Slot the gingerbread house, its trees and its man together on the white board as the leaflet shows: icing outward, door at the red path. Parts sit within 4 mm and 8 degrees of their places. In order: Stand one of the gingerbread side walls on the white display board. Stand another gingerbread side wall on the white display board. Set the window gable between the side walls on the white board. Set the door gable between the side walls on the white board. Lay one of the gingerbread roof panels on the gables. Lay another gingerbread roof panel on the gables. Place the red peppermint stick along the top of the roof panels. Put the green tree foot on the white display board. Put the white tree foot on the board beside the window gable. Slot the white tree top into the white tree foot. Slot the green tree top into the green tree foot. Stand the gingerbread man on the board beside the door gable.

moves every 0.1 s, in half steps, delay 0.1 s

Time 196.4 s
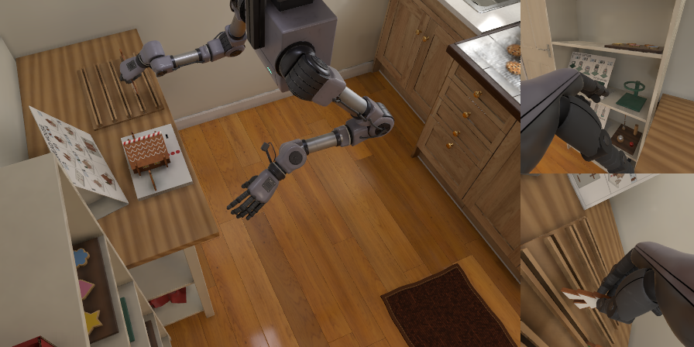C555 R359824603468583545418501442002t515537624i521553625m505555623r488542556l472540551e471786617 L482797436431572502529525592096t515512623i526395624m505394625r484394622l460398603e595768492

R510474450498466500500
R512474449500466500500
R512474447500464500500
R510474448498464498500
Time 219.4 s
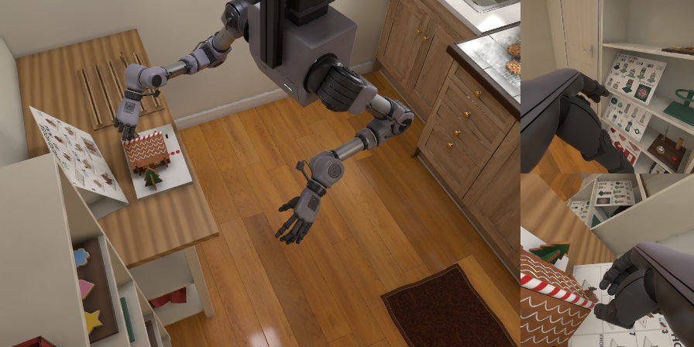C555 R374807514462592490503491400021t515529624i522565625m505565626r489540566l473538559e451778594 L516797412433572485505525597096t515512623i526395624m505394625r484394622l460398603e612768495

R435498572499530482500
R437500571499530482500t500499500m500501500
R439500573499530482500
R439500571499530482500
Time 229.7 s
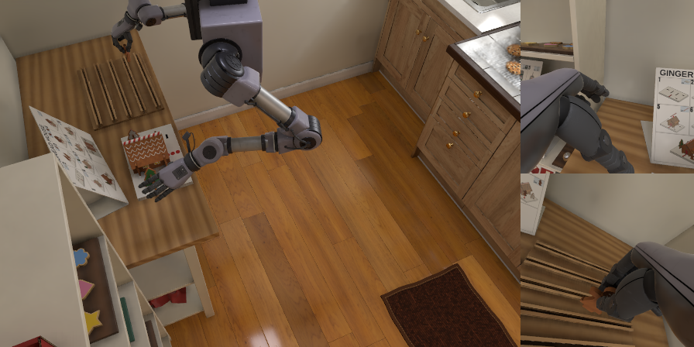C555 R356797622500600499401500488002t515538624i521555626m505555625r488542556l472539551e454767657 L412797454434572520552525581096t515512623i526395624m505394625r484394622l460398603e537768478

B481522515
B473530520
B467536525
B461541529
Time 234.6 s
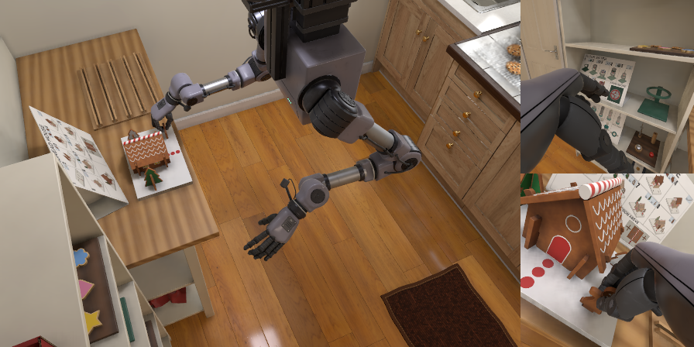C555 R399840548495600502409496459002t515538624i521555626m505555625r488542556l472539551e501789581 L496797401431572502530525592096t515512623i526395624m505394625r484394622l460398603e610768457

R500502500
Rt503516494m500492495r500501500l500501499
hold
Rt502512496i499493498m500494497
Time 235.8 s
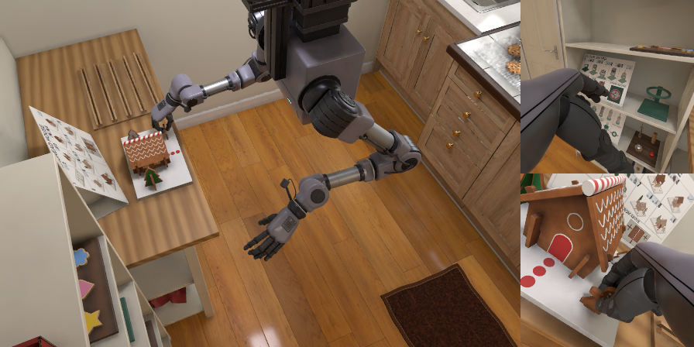C555 R399841548495600502409496459007t515535625i521558625m505557626r488542556l472539551e501789581 L496797401431572502530525592096t515512623i526395624m505394625r484394622l460398603e610768457

Rt500496500m500505500r500500506l500498505
Rt500499500r500499506l500499505
Rr500499505l500499504
hold
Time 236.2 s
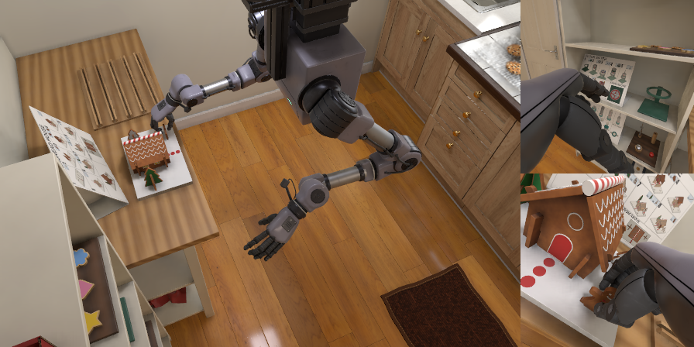C555 R399841548495600502409496459020t515530624i522564625m505564626r489541562l473537557e501789581 L496797401431572502530525592096t515512623i526395624m505394625r484394622l460398603e610768457

hold
Rr500500501
hold
R500498500
R500484500
R500468502
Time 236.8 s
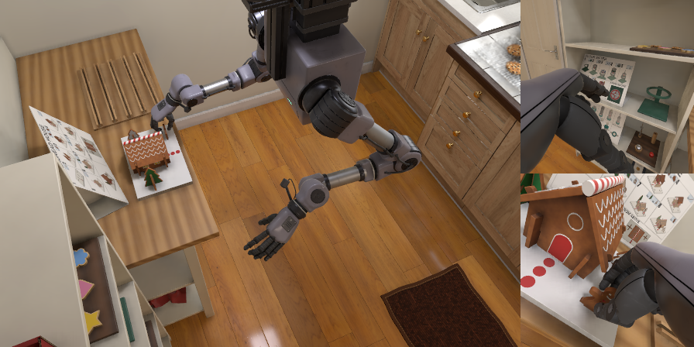C555 R399841548495600502409496459020t515530624i522564625m505564626r489540566l473537559e501789581 L496797401431572502530525592096t515512623i526395624m505394625r484394622l460398603e610768457

R500452502
R502438500t500499500i500501500m500501500
R514428498t500497500i500503500m500504500
R526420500t500499500i500501500m500501500
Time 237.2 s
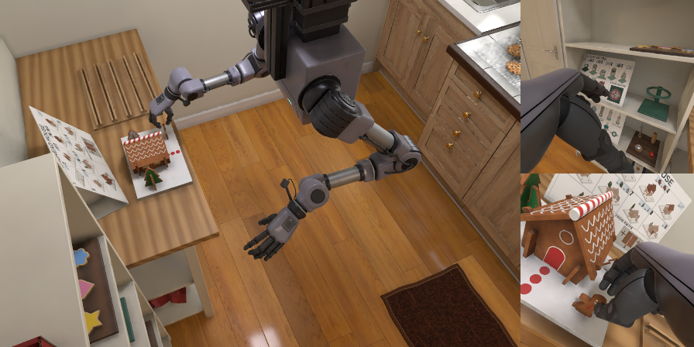C555 R399829548495600502409496459021t515529625i522565625m505565626r489540566l473537559e500785589 L496797401431572503530525592096t515512623i526395624m505394625r484394622l460398603e610768457

R535418502t500496500i500504500m500504500
R535416500t500499500i500501500m500501500
R533422501t500496500i500504500m500504500
R531432501t500499500i500501500m500501500
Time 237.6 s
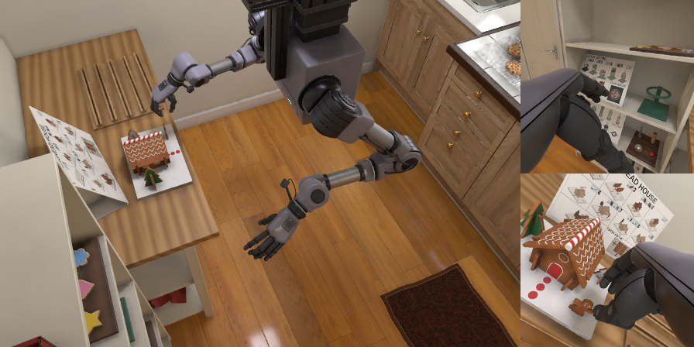C555 R407810548494600502409496459027t515526625i522568625m505568626r489540566l473537559e499774604 L496797401431572503530525592096t515512623i526395624m505394625r484394622l460398603e610768456

R522450498t500496500i500504500m500503500
R514466498t500494500i501506500m500506500
R508484499t500492500i501507500m500507500
hold
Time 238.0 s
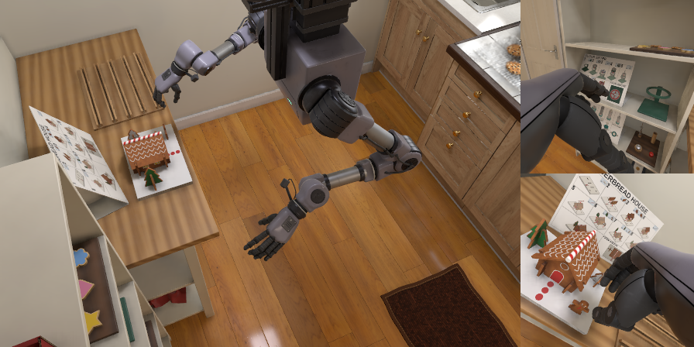C555 R411801548495600502409496460034t515523625i523572625m505571626r489540566l473537559e495764613 L496797401431572503530525592096t515512623i526395624m505394625r484394622l460398603e610768456

hold
hold
hold
hold
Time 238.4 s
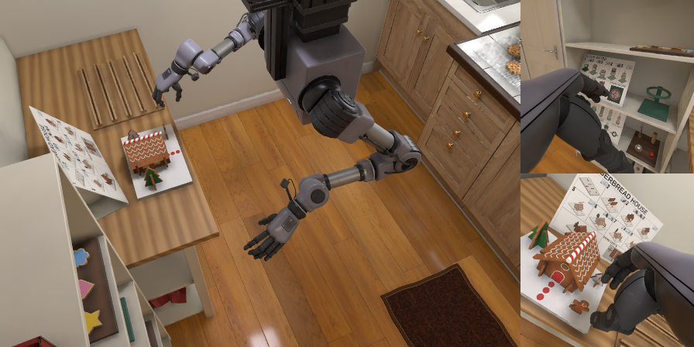C555 R412800548495600502409496459045t515517625i523577625m505576626r489540566l473537559e495763614 L496797401431572502530525592096t515512623i526395624m505394625r484394622l460398603e610768457

hold
hold
hold
hold
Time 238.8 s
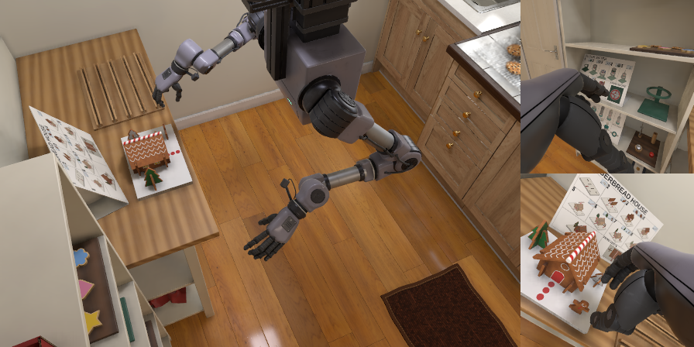C555 R411800548495600502409496459045t515517625i523577625m505576626r489540566l473537559e495763614 L496797401431572502530525592096t515512623i526395624m505394625r484394622l460398603e610768457

hold
hold
hold
hold
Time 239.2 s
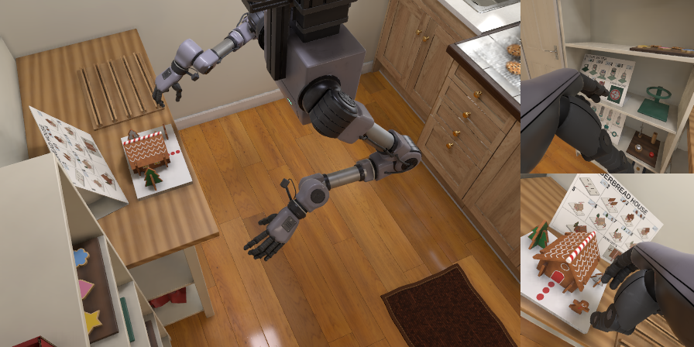C555 R411800548495600502409496459045t515517625i523577625m505576626r489540566l473537559e495763614 L496797401431572502530525592096t515512623i526395624m505394625r484394622l460398603e610768457

done
